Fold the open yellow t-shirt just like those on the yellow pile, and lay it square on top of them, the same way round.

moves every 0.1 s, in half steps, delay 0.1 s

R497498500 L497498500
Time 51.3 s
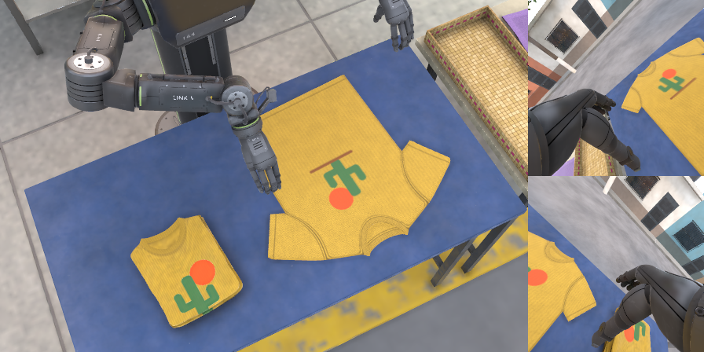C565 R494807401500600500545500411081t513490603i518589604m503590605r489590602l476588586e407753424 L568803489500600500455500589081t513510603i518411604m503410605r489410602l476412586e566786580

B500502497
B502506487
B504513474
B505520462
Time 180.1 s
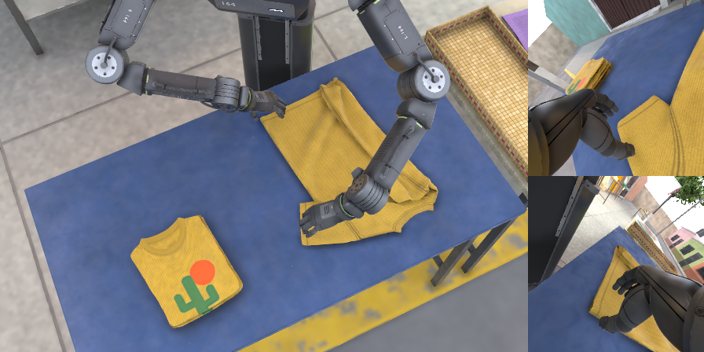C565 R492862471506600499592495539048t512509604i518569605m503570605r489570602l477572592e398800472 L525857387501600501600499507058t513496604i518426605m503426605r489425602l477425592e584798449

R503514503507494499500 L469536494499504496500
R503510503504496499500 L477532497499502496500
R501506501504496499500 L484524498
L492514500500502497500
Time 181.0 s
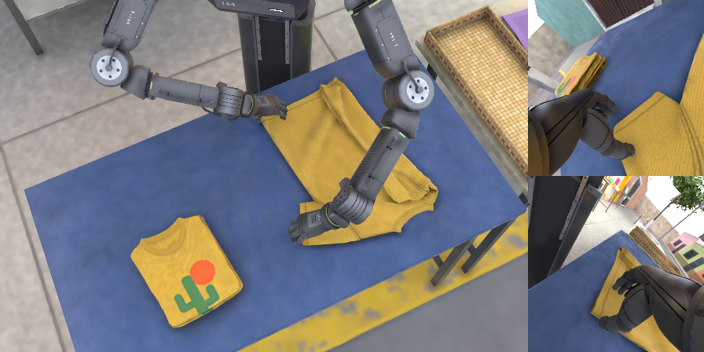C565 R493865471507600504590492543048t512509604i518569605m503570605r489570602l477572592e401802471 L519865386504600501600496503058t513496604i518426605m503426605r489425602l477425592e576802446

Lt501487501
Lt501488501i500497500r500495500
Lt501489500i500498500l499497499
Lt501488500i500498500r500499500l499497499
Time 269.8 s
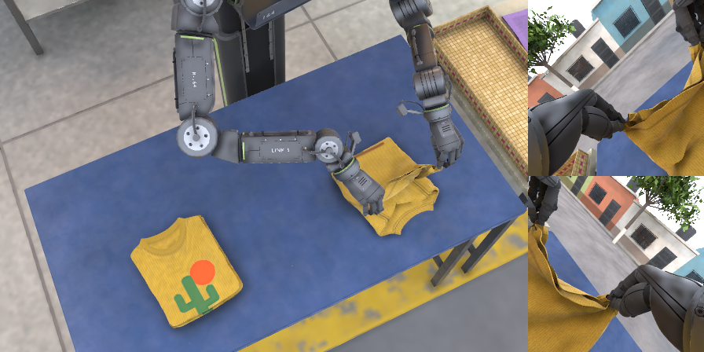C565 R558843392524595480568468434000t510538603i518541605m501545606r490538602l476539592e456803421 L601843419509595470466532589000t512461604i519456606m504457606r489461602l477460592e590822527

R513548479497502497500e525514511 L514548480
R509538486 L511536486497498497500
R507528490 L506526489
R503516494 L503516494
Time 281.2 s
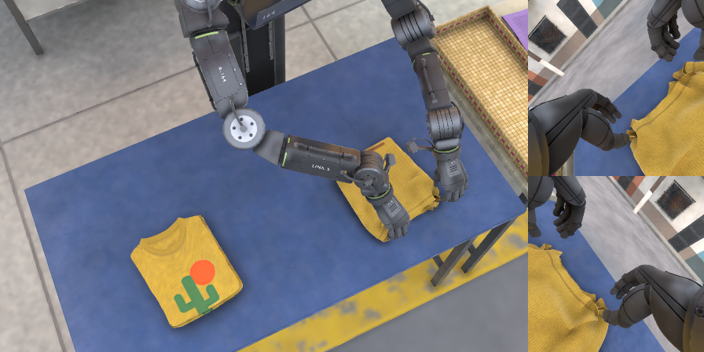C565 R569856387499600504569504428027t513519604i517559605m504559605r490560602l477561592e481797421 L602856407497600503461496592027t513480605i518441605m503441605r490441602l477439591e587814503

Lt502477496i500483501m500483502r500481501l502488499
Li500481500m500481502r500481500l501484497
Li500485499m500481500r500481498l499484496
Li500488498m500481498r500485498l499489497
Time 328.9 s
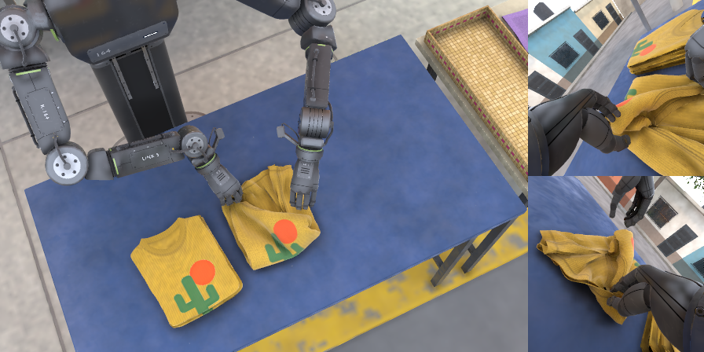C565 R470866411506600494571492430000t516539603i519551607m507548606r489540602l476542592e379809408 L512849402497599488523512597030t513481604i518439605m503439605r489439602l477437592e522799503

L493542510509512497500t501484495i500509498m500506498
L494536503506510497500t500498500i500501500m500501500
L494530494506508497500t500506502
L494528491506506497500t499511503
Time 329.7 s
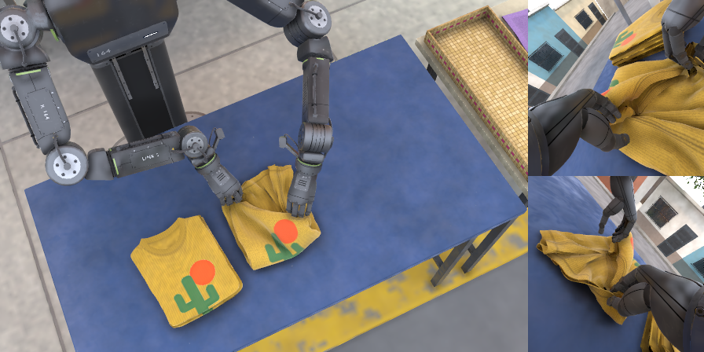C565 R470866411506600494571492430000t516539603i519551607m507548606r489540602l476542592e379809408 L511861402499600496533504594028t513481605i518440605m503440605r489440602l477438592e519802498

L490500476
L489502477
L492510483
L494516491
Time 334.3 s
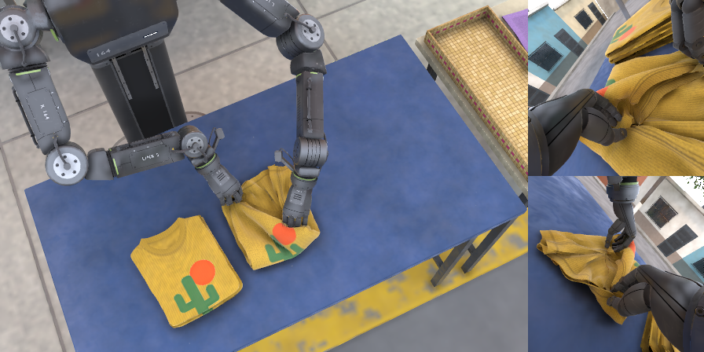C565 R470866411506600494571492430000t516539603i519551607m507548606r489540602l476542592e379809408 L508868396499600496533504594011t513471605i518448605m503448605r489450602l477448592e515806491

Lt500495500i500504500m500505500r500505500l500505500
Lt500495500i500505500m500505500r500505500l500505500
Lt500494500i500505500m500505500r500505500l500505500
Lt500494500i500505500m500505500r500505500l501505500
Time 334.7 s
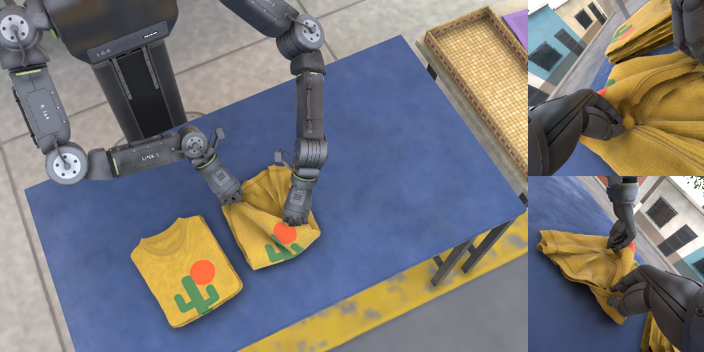C565 R470866411506600494571492430000t516539603i519551607m507548606r489540602l476542592e379809408 L508868396499600496533504594001t513466605i518452606m503454605r489456602l476454592e515806491

Lt500494499i500506500m500505500r500505500l501505500
Li500507499m500505500
Li500508498m500506500
Lt501487496m500503498
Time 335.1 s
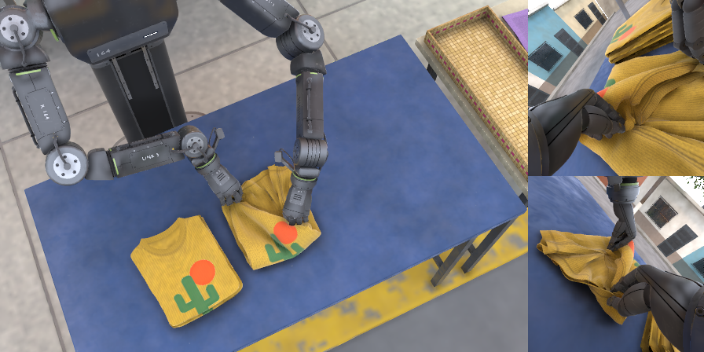C565 R470866411506600494571492430000t516539603i519551607m507548606r489540602l476542592e379809408 L508868396499600496533504594000t513463605i518456606m503458606r489461602l477459592e515806491

Lt503472487i498515494m501507496
Lt508458474i497523488m501510493
Lt509458469i496525485m501512492
hold
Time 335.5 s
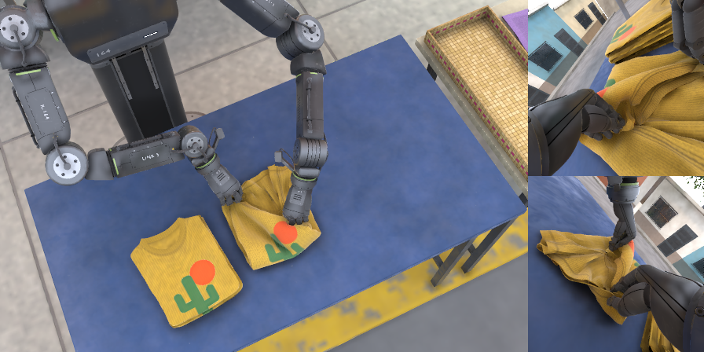C565 R470866411506600494571492430000t516539603i519551607m507548606r489540602l476542592e379809408 L508868396499600496533504594000t512457604i518458606m504460605r489462602l477460592e515806491

Lt508462471
Li496524486m501511493
Lt508466473
hold
Lt509468475i496523487
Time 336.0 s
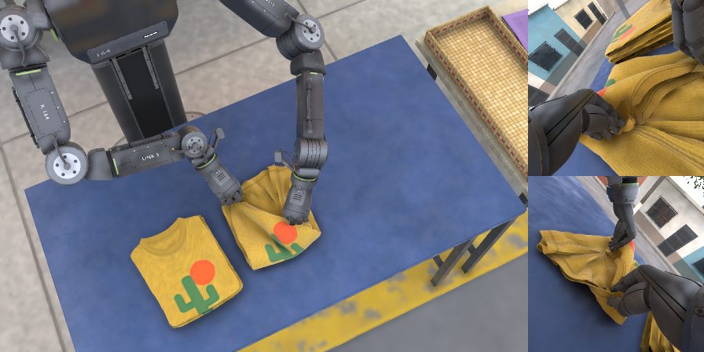C565 R470866411506600494571492430000t516539603i519551607m507548606r489540602l476542592e379809408 L508868396499600496533504594000t512450601i519459605m503462603r489462602l477460592e515806491

Lt508472477m501505497
Lt508475479
L497494503t508476480
L497488506500498500500
L499480510500496500500t509477481
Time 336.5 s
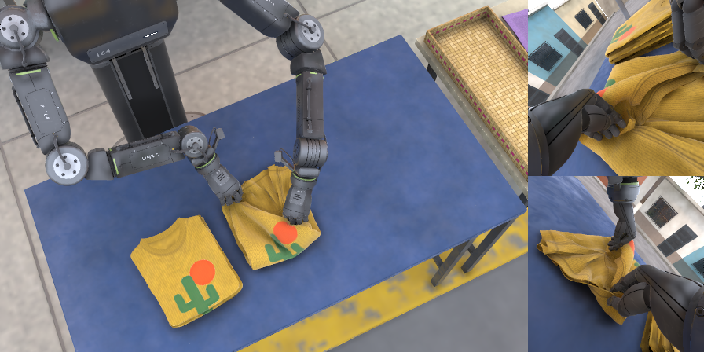C565 R470866411506600494571492430000t516539603i519551607m507548606r489540602l476542592e379809408 L508867396499600496533504594000t510444597i518461604m504467601r489462602l477460592e515806491

L498474513500494500500
L497466520500492500500
L496458530500486500500
L496456535499484501500
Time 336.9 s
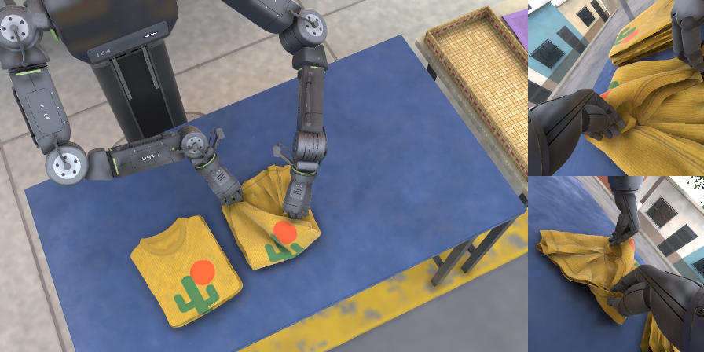C565 R470866411506600495571492430000t516539603i519551607m507548606r489540602l476542592e379809408 L508863399499600496529504596000t510444597i518461604m504467601r489462602l477460592e516805494

L497462537497484500500
L496470535497486500500
L494478528499488501500
L494484520t502519507i500497501m499492504r500496500l500496500
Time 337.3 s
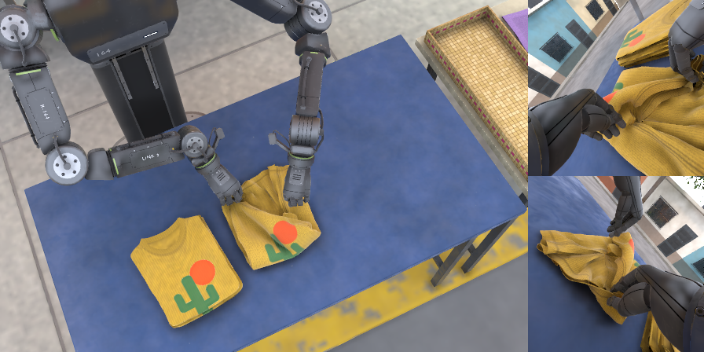C565 R470866412506600494571492430000t516539603i519551607m507548606r489540602l476542592e379809408 L508857405499600495520505598000t510444597i518461604m504467601r489462602l477460592e520802502

L497492511500496500500
L497496506t503508503i499503499m500494503
Lt502502501i499507496m499496502
Lt501504504i500505497m499495503
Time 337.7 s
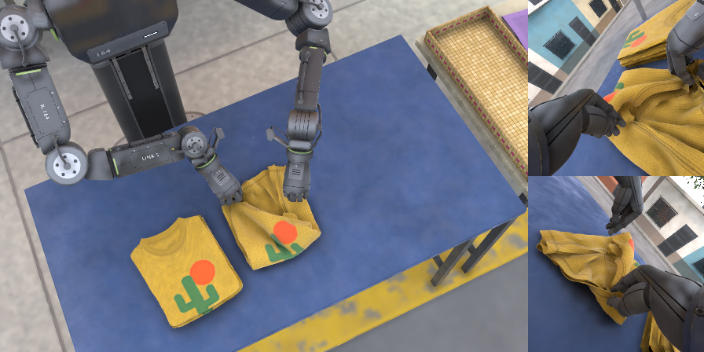C565 R470866411506600494571492430000t516539603i519551607m507548606r489540602l476542592e379809408 L507856406499600495517505598000t512448598i518460605m504466601r489458602l477456592e520801504

Lt500509506i500501498m499494503
Lt500514506i501497500m499493503
Lt499517506i500497500m499493503
Li501497500
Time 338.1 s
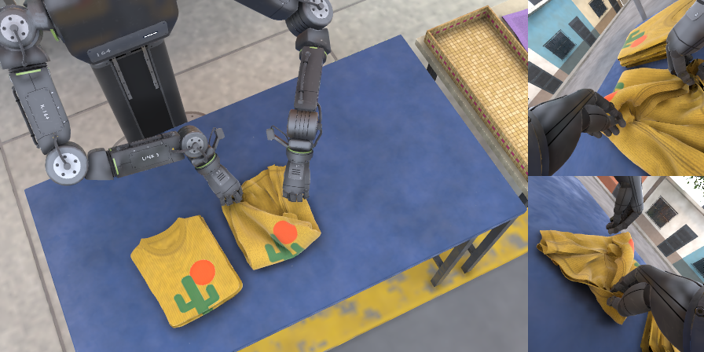C565 R470866411506600494571492430000t516539603i519551607m507548606r489540602l476542592e379809408 L507856406499600495517505598000t512448600i519460603m504464602r489458602l477456592e520801505

Li501497500
Lt498513504i501498500
hold
Lt498512504i501498501
Lt497511504m499494502
Lt497509503i501499500m499495502
Lt497511503i501498501m499494503
Lt497512503m499495503
Lt497509503i501499501m499495502
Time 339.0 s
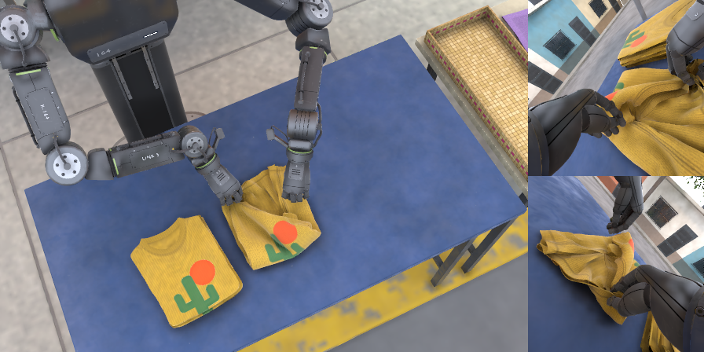C565 R470866411506600494571492430000t516539603i519551607m507548606r489540602l476542592e379809408 L507856406499600495517505598000t512451601i520460602m503463601r489458602l477456592e520801505

Lt496510503i502500500m499494502r500499500l500499500
L500496500500502500500t496518506i502493502m498488503r500492500l499494501
L501496501t496527506i502483502m499480503r500488500l499486500
L504496501500504500500t496525505i501480501m499479503r500486500l500487500
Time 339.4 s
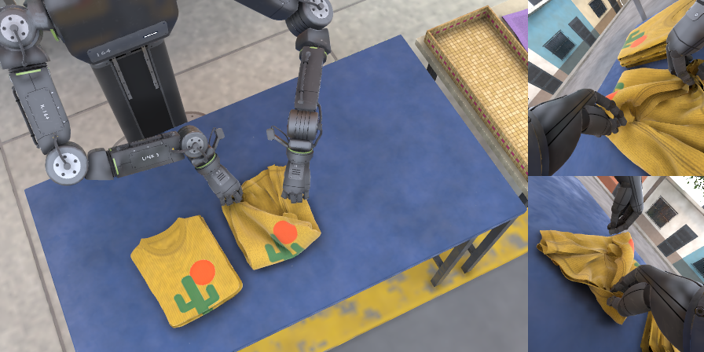C565 R470866411506600494571492430000t516539603i519551607m507548606r489540602l476542592e379809408 L508856406499600495518505598000t512456603i522458603m503458602r489454602l476453592e520801504

L503496503501504499500t498521501i500485500m500485501
L503494503501504499500t501510499i499492500m501493500r500492500l501493500
L501494501501504499500i498497501m501497501
L503494500500504500500t502502499
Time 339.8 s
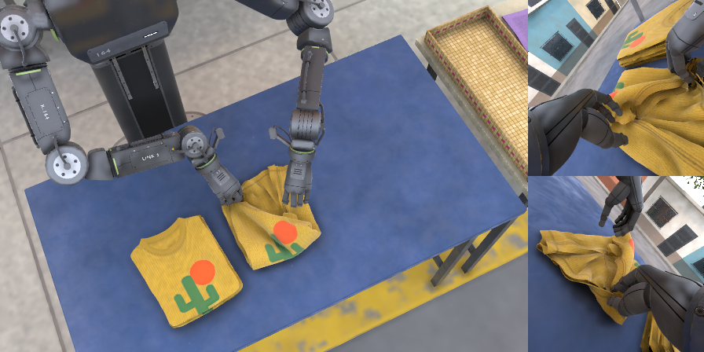C565 R470866411506600494571492430000t516539603i519551607m507548606r489540602l476542592e379809408 L509855407499600495520505598029t510481606i522439604m503440604r489441602l477440592e521801504

L503494500501504501500i498500501
L504494501500504500500i498501501
L504494501501504499500t501500500
L501494501501504499500
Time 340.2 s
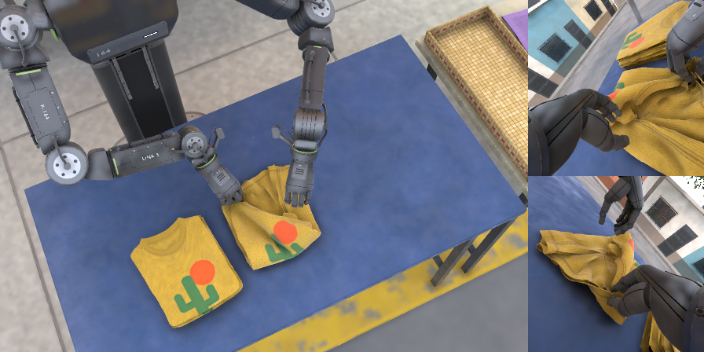C565 R470866411506600494571492430000t516539603i519551607m507548606r489540602l476542592e379809408 L510855407499600496522504597031t511482605i519439605m503439605r489439602l477438592e521800504

L501494501i499500500
L499496501500502500500t501500499i499500500m500501500
Li499500500
Lt501500500
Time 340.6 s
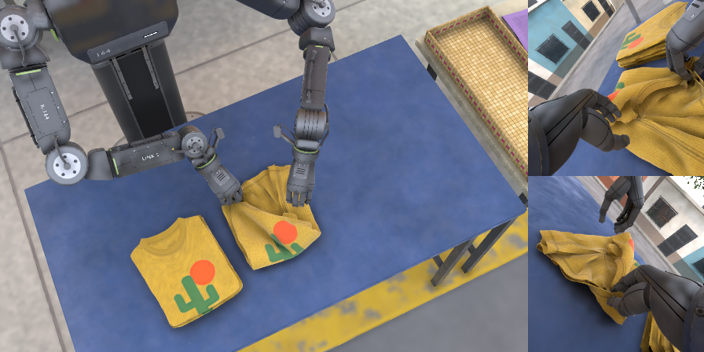C565 R470866411506600494571492430000t516539603i519551607m507548606r489540602l476542592e379809408 L510854407499600496524504597030t512482604i518439605m503439605r489439602l477438592e522799504

L499498501
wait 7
L496504496500502500500
L496512490503506500500
L496524482504510499500
L497530477504512499500
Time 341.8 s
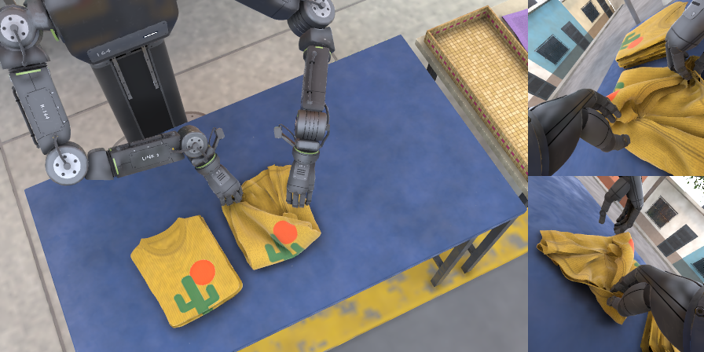C565 R470866412506600494571492430000t516539603i519551607m507548606r489540602l476542592e379809408 L510855406499600497525503597030t513482605i518439605m503440605r489439602l477438592e521800503

L497530477504512499500
L497524483504510499500
L499514490
hold
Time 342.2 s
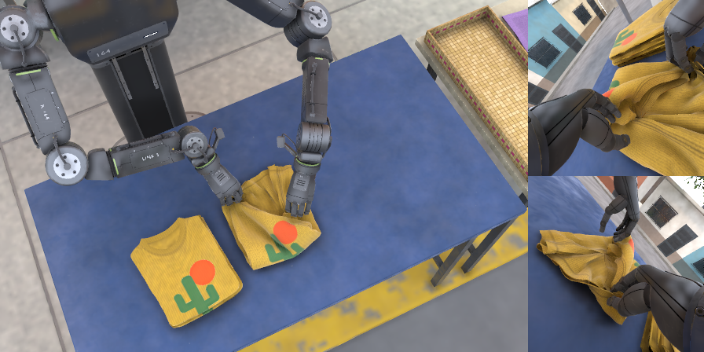C565 R470866411506600494571492430000t516539603i519551607m507548606r489540602l476542592e379809408 L510860402499600500532500595030t513482605i518439605m503440605r489439602l477438592e519802497

hold
hold
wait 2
L493500493t500499500i500501500r500503500l500502499
L487502484t501491498i500504499m500502499
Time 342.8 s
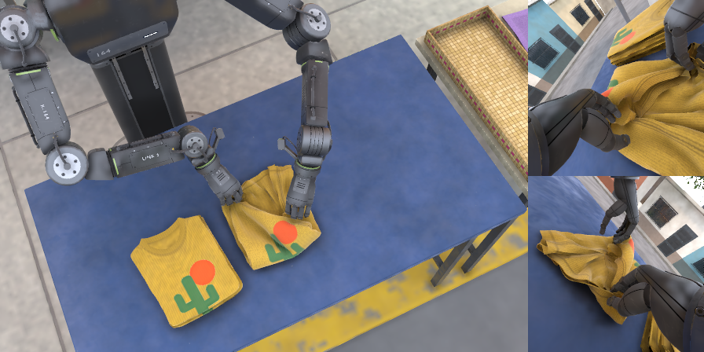C565 R470866411506600494571492430000t516539603i519551607m507548606r489540602l476542592e379809408 L510861402500600500533500594030t513482605i518439605m503440605r489439602l477438592e519802496

L483502477t500497500i500502500m500502500l500501500
L483502474t500493499i500503500l500501500
L486504477t501485495i499508498m500504499r500504500l500505500
L487506479t500499500i500501500m501500500r500502500l500502500
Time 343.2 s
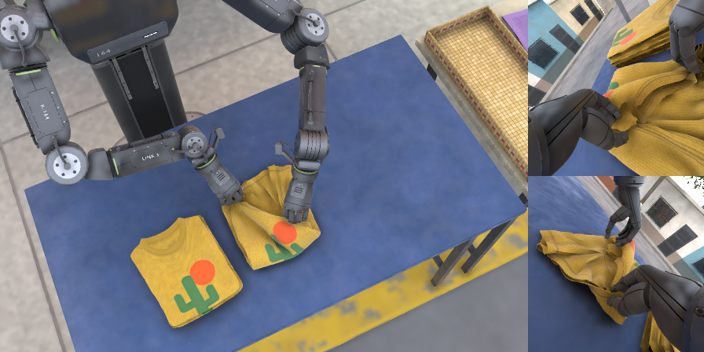C565 R470866411506600494571492430000t516539603i519551607m507548606r489540602l476542592e379809408 L508862398500600500533500595023t513477604i518442605m503441605r489442602l477440592e517803492

L489508480t500506501m500500501r500499500l500499500
L490508482i500496501m500499501r500498500
L492512486
L496516493
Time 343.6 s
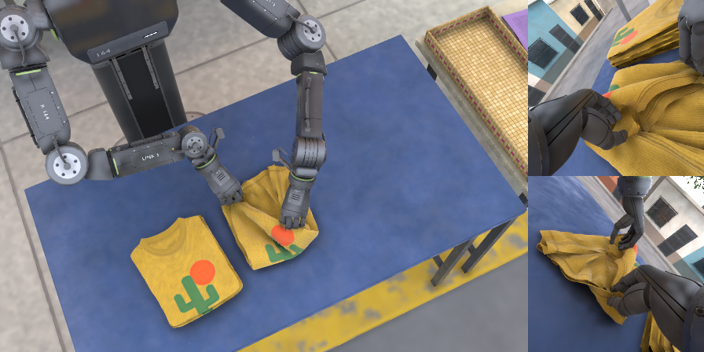C565 R470866411506600494571492430000t516539603i519551607m507548606r489540602l476542592e379809408 L507863395500600500533500594021t513476604i518444605m503442605r489442602l477441592e515805489

L497520497
L499522501
L497520503
L497516503
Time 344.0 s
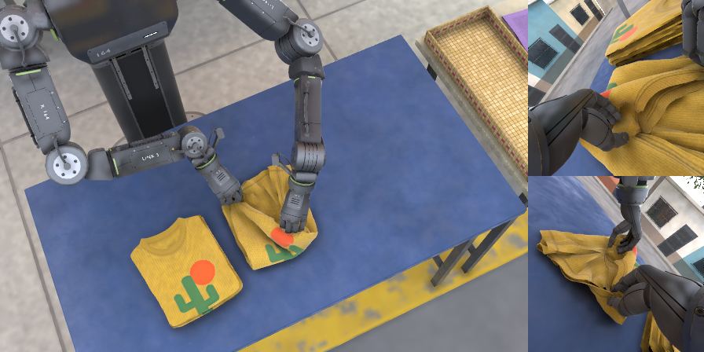C565 R470866411506600494571492430000t516539603i519551607m507548606r489540602l476542592e379809408 L506866394500600500533500594023t513478604i517443605m503442605r489442602l477440592e514806487

L497512500
L497510500
Li501499500
L497506503i501499501
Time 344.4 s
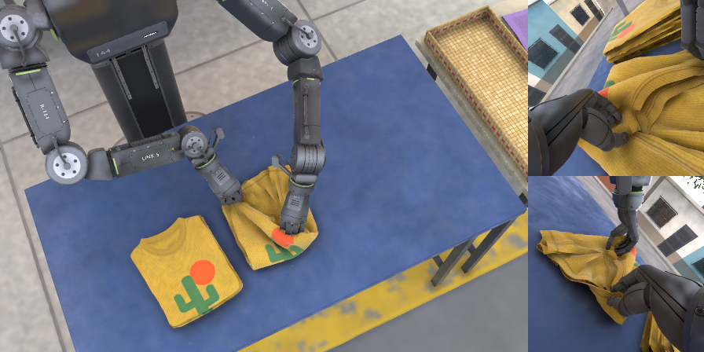C565 R470866412506600494571492430000t516539603i519551607m507548606r489540602l476542592e379809408 L506869394500600500533500594023t513478604i517443605m503443605r489442602l477440592e513807487

Li501498501
Li500498501r500499500
hold
Lt499501500m500498501
L499504504496500501500t500496500i500505500m500503501r500504500l500505500
L500504506487500504500i500506500
L500504508484500504500i500506500m500504501r500505500l500505500e504504521
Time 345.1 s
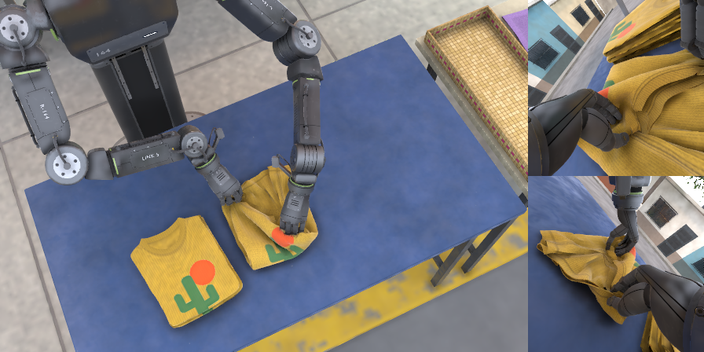C565 R470866412506600494571492430000t516539603i519551607m507548606r489540602l476542592e379809408 L506869394500600499533501594022t513478604i518444606m503444605r489443602l477441592e513807487

Lt500496500i500506499m500505500r500505500l500505500
L500504506496500501500i500506500m500505500r500505500l500505500
Lt500496500i500506500m500506500r500505500l500505500
Lt500496500i500505500r500505500l500505500
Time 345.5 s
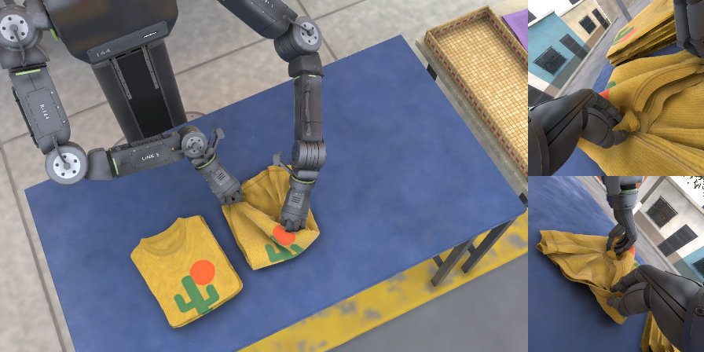C565 R470866411506600494571492430000t516539603i519551607m507548606r489540602l476542592e379809408 L506869394498600491533509594013t513474604i518451605m503448605r489449602l477448592e513807490

L497504503t500495500i500507499m500501500r500505500l500505500
Lt500495500i500507499r500505500l500505500
Lt500494499i500507498r500505500l500505500
L499504504t500493500r500505500l500505500
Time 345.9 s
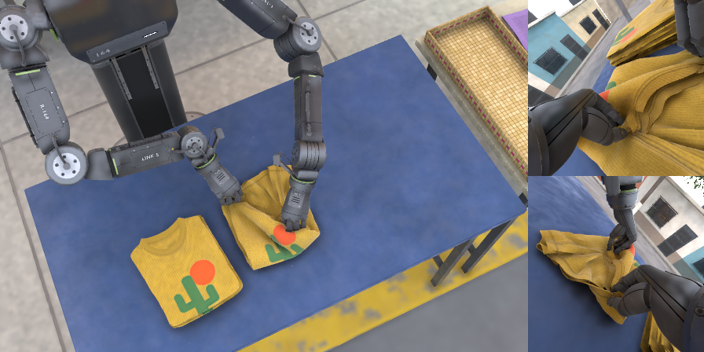C565 R470866411506600494571492430000t516539603i519551607m507548606r489540602l476542592e379809408 L506869394498600491533509594008t513472605i518455606m503449606r489455602l477454592e513807490

Lt500495499i499504499r500504500
Lt502478492i498511495m500506498r500503500l500503500
Lt505463480i497520489m501511495r500503500
Lt508455470i496526485m501514494
